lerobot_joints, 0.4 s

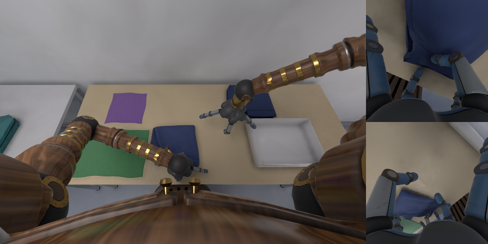R joints 50 102 -132 129 71 -50 -84, 474 -261 966, -1 0 -100, -97 25 1, 70, tips 0 -45 179, 146 0 158, 0 45 179, -146 0 157. L joints 33 51 -136 129 24 -90 -76, 266 4 821, 14 -2 -99, 97 -18 14, 35, tips 0 28 179, 144 0 160, 0 -27 178, -146 0 158. Torso joints 480. Base. Camera 100 -4 1705, 47 -1 -88, -3 -100 0
{"right_j1.pos": 49.9, "right_j2.pos": 102.1, "right_j3.pos": -132.0, "right_j4.pos": 129.4, "right_j5.pos": 71.1, "right_j6.pos": -50.3, "right_j7.pos": -84.0, "right_grip.pos": 36, "right_thumb_x.pos": 0.0, "right_thumb_y.pos": -44.8, "right_thumb_z.pos": 178.9, "right_index_x.pos": 145.7, "right_index_y.pos": 0.2, "right_index_z.pos": 157.8, "right_middle_x.pos": 0.0, "right_middle_y.pos": 44.9, "right_middle_z.pos": 178.8, "right_ring_x.pos": -146.3, "right_ring_y.pos": 0.1, "right_ring_z.pos": 157.2, "left_j1.pos": 33.3, "left_j2.pos": 50.8, "left_j3.pos": -136.1, "left_j4.pos": 128.9, "left_j5.pos": 24.4, "left_j6.pos": -89.9, "left_j7.pos": -76.2, "left_grip.pos": 18, "left_thumb_x.pos": 0.0, "left_thumb_y.pos": 27.9, "left_thumb_z.pos": 178.6, "left_index_x.pos": 143.7, "left_index_y.pos": 0.0, "left_index_z.pos": 159.7, "left_middle_x.pos": 0.4, "left_middle_y.pos": -27.1, "left_middle_z.pos": 178.3, "left_ring_x.pos": -145.8, "left_ring_y.pos": 0.1, "left_ring_z.pos": 157.5, "t1.pos": 479.8, "forward.pos": 0.0, "left.pos": 0.0, "turn_left.pos": 0.0}

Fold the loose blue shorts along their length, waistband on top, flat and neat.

{"right_j1.pos": 49.9, "right_j2.pos": 102.1, "right_j3.pos": -132.0, "right_j4.pos": 129.4, "right_j5.pos": 71.1, "right_j6.pos": -50.3, "right_j7.pos": -84.0, "right_grip.pos": 36, "right_thumb_x.pos": 0.0, "right_thumb_y.pos": -45.0, "right_thumb_z.pos": 179.0, "right_index_x.pos": 146.0, "right_index_y.pos": 0.2, "right_index_z.pos": 157.9, "right_middle_x.pos": 0.0, "right_middle_y.pos": 45.1, "right_middle_z.pos": 179.4, "right_ring_x.pos": -146.7, "right_ring_y.pos": 0.1, "right_ring_z.pos": 157.5, "left_j1.pos": 33.2, "left_j2.pos": 50.7, "left_j3.pos": -136.0, "left_j4.pos": 128.8, "left_j5.pos": 24.4, "left_j6.pos": -89.8, "left_j7.pos": -76.2, "left_grip.pos": 0, "left_thumb_x.pos": 0.0, "left_thumb_y.pos": 7.0, "left_thumb_z.pos": 167.6, "left_index_x.pos": 135.9, "left_index_y.pos": 0.0, "left_index_z.pos": 165.8, "left_middle_x.pos": 0.4, "left_middle_y.pos": 1.7, "left_middle_z.pos": 161.4, "left_ring_x.pos": -136.5, "left_ring_y.pos": 0.1, "left_ring_z.pos": 164.7, "t1.pos": 479.7, "forward.pos": 0.1, "left.pos": 0.0, "turn_left.pos": 0.0}
